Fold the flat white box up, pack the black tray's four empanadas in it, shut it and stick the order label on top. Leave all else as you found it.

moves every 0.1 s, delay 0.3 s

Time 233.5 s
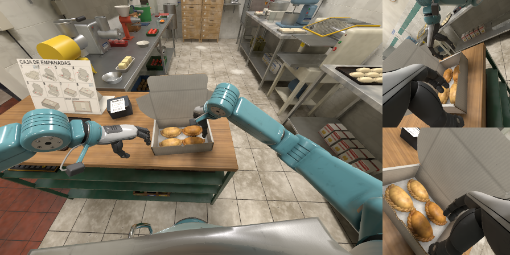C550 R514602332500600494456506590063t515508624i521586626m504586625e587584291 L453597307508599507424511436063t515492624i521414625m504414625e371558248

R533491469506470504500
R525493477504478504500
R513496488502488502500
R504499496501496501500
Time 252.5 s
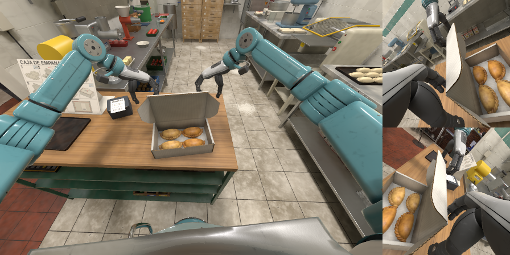C550 R518585367498600497405499532061t515508624i521585625m504585625e584551307 L453584358503600498417502444064t515492624i521414626m504414625e404561287

R488507482501515508500t501492500m500502500 L515507486503484493500t500503500i500499500m500499500e487515484
R489509480502507511500t501490501i500509501 L515509483505493491500m500499500
R495512478504499514500t503494500i500503500 L511512480507501488500t501502500
R502514477506493516500 L505515478510507486500
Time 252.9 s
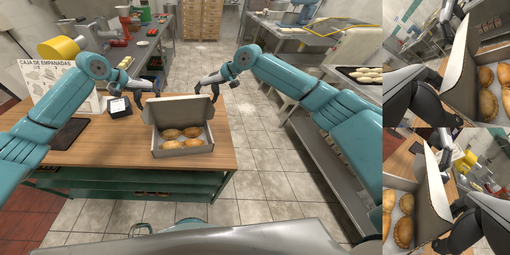C550 R514588361491600500416492554056t513512624i521581625m504583625e592555303 L458588354509600503434508425058t514490625i521417626m504417626e398568281

R505516477507490516500t505501500 L501516478511510486500
R504515481506490514500t503502500i500499500 L500515480510511488500m500501500
R502510489504494509500t501507500i500496500m500498500 L500510488506507492500t501494500i500503500m500502500
R501504497t500512500i500494500m500497500 Lt501490500i500506500m500503500
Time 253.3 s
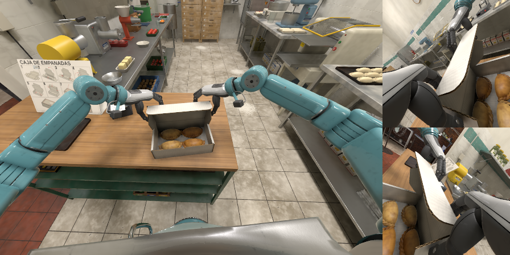C550 R513593352469595506417470546065t514504624i521585625m504584625e603564294 L462594345528595514432530433063t514493624i521416626m504415625e391577268

Rt500513500i500493500m500497500
Rt499511500i500493500m500497500 Lm500503500
Rt499506500i500494500 Lt500495500
R500502499500499501500t499504500m500498500 L500502499500501499500t499496500
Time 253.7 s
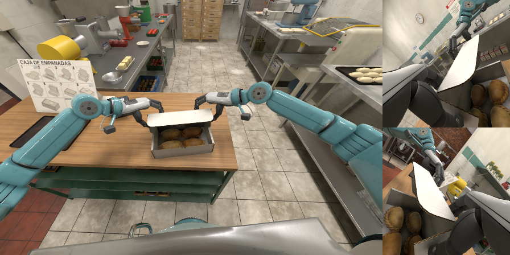C550 R514596349462592507417462541058t514509624i521583625m504582625e606567290 L462596342535592517431538439058t514490624i521417626m504418626e389580263

R501506494502495504500t500502500i501496500m500499500 L500506494503505497500t499498500i501503500
R502511490504492507500t500501500i501497500 L500511490506508494500t500499500m500499500
R503515487506490509500m500501500 L500515487508510492500i501502500
R504516487506489510500t500501500i500498500 L499516487509511492500
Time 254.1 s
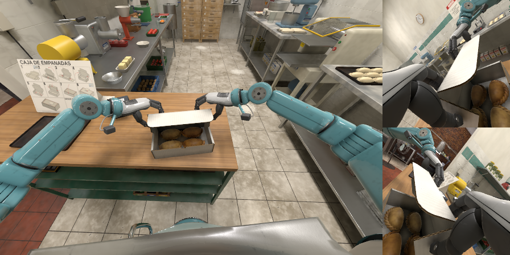C550 R514597348459591507417460538055t514510624i521582626m504580625e606569289 L462597341538591518430540441056t514489625i521417626m504420626e389581262

R504516489506489509500 L499516488508511493500t500499500
R503513492506490508500i500499500 L499513491507509494500i500501500
R502508496 L499508495504505496500t501499500
Rt501501500 L500503499502502499500
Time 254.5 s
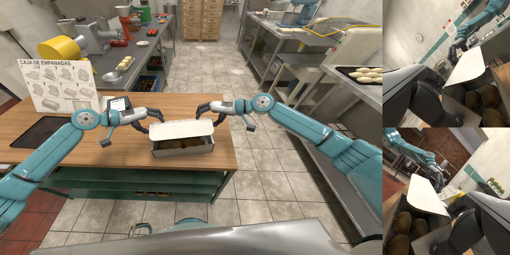C550 R515603343446584507419446522057t514509624i521582626m504580625e606577283 L462603336550584521428554458058t514491625i521417626m504419626e389587254

hold
hold
R506494500500499499500
R514487500
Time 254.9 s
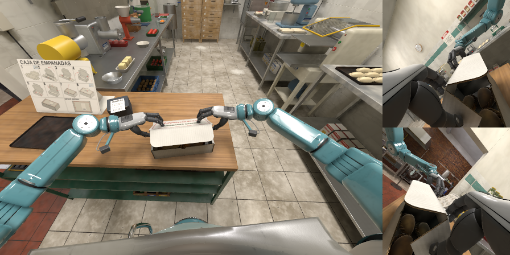C550 R515604342443582507420442517058t514508624i521582626m504581625e606580281 L462604335554581522427558463058t514491624i521417626m504419626e391589253

R519476498500499499500i500502500m500504500
R519469495t501500500i500503500e518480497
R511463491
R503463487500501500500
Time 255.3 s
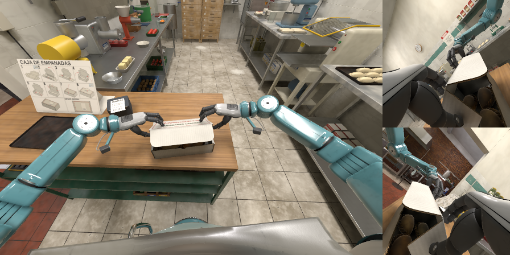C550 R520599342444582506419443515057t514509624i521581626m504581625e609577280 L462604335554581522427558463058t514491624i521417626m504419626e391589253

R496473489496507497500
R492487492492513494500
R489495495490517493500
R488497495489518493500
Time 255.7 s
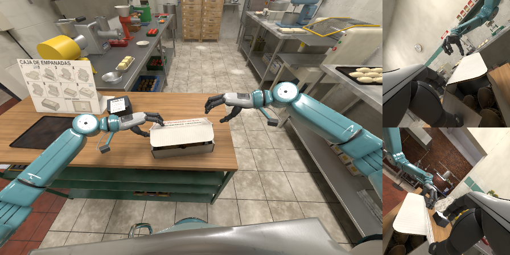C550 R523585337446584507418446520060t515509624i521584626m504584625e615568279 L462604335554581522427558463058t514491624i521417626m504419626e391589253

R486498495489518494500
R485499496489519494500
R485500496489519493500
R485500496489519493500
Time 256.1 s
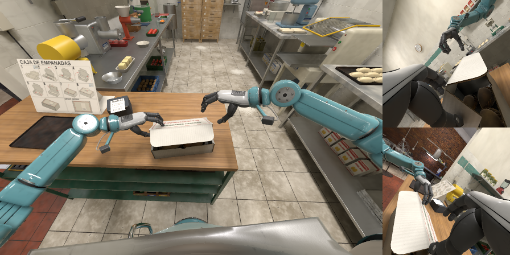C550 R518584335457590506422459547060t515509624i521584626m504584625e617561282 L462604335554581522427558463058t514491624i521417626m504419626e391589253

R485500497489519493500
R486499497490519493500
R486500497490519492500
R485500497489519492500 L499500499
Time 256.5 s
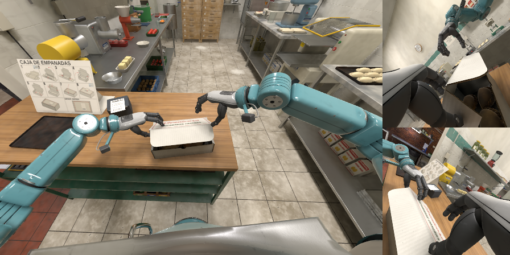C550 R512584333468595502435477572060t515509624i521584626m504584625e610560289 L462604335554581522427558463058t514491624i521417626m504419626e391589253

R485500497489519493500 L493495498500501501500
R486501497489518493500 L486488498500502502500
R486502497489518492500 L483479497t501501500i500498500m500497500
R486503497490518492500 L485476499502501503500
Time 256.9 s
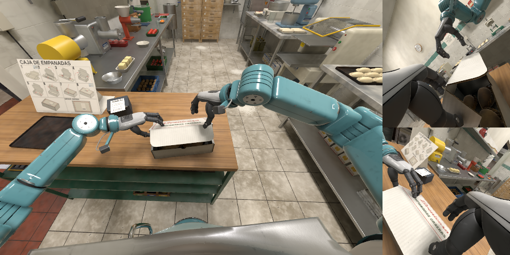C550 R506584331478597494456495590060t515509624i521584626m504584625e597559299 L461604334553582522427558464057t515490624i521417626m504419626e390588253

R486505498491516493500e468492514 L494483512508504510500
R486508499493512495500 L505491526514507517500
R487514502496507497500 L511497534517508521500
R486521503 L512499536518507522500
